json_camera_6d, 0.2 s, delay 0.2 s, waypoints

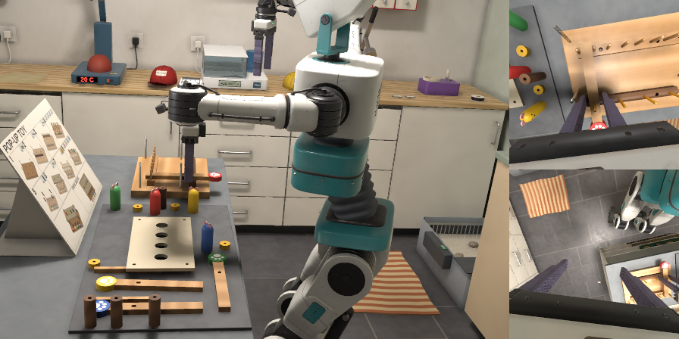R 26 -343 2033, -7 94 35, -26 32 -91, 128. L -194 16 1759, -7 94 35, -11 -35 93, 39. Base. Camera 693, 7 -94 -35
{"right": {"position": [0.026, -0.343, 2.033], "rotation": [0.963, 0.151, -0.222, -0.260, 0.318, -0.912], "gripper": 0.128}, "left": {"position": [-0.194, 0.016, 1.759], "rotation": [-0.992, -0.023, -0.123, -0.107, -0.353, 0.930], "gripper": 0.039}, "base": [0.000, 0.000, 0.000]}

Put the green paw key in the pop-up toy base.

{"right": {"position": [0.026, -0.343, 2.034], "rotation": [0.963, 0.151, -0.222, -0.260, 0.318, -0.912], "gripper": 0.128}, "left": {"position": [-0.191, -0.022, 1.745], "rotation": [-0.993, -0.026, -0.117, -0.100, -0.352, 0.931], "gripper": 0.039}, "base": [0.000, 0.000, 0.000]}
